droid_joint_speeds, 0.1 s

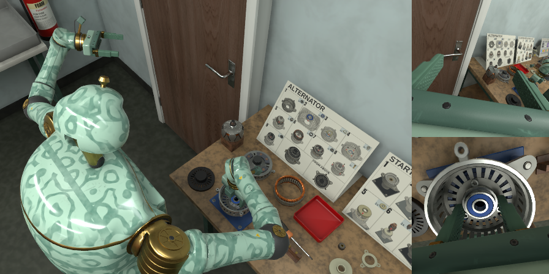R joints 63 26 -90 94 -148 95 41, 411 -95 72, 1 -1 -100, 2 -100 1, 53. L joints -15 59 51 81 -79 94 -87, 383 566 408, 77 -62 -15, -61 -78 12, 110. Torso joints 462. Base. Camera -50 -528 1283, 37 48 -80, 77 -64 -3

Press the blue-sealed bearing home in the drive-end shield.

[0.05, 0.02, 0.01, 0.06, 0.02, 0.06, 0.00, 0.44, 0.00, 0.00, 0.00, 0.00, 0.00, 0.00, 0.00, 0.00, 0.000, 0.000, 0.000, 0.00]
